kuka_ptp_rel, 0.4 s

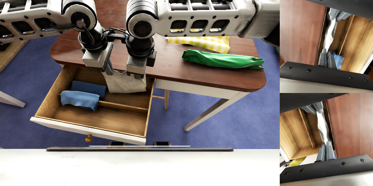R joints 81 17 -91 108 77 -86 11, 367 7 829, 7 6 -100, 98 -18 6, 3. L joints 77 40 -86 116 -102 86 156, 384 106 828, 5 -8 -100, -98 17 -6, 3. Torso joints 333. Base. Head 0 62. Camera 104 0 1187, 47 0 -88, 0 -100 0

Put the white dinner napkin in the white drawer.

R: PTP_REL {A1 -1.81, A2 -0.85, A3 -2.58, A4 3.32, A5 -4.67, A6 0.62, A7 4.73}
R: GRIP(4.8)
L: PTP_REL {A1 -2.60, A2 2.04, A3 -1.83, A4 4.87, A5 -5.27, A6 -2.04, A7 3.21}
L: GRIP(5.0)
